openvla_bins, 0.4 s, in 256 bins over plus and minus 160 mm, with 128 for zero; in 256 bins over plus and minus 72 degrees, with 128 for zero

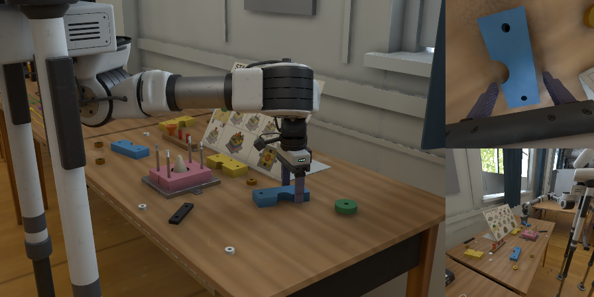R 178 110 1308, 3 94 33, -25 -32 91, 77. Base. Camera 564, -2 -94 -33

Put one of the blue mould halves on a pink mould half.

128 128 128 128 128 128 64 128 128 128
